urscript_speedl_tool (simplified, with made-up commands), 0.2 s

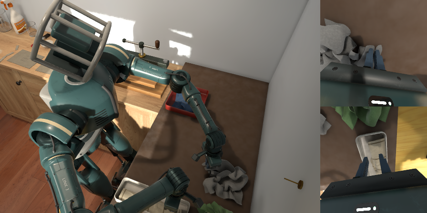R 56 920 325, -1 100 0, -31 0 -95, 31. L 227 1003 531, 1 100 0, -22 0 97, 6. Base. Camera 1017, 0 75 66, 100 -1 0

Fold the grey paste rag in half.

right: speedl(in_tool([0.000, 0.000, 0.000, 0.00, 0.00, 0.00]), a=5)
right: rq_move(183)
left: speedl(in_tool([-0.004, 0.000, 0.000, -0.03, 0.02, 0.00]), a=5)
left: rq_move(234)
set_base([0.000, 0.000, 0.00])
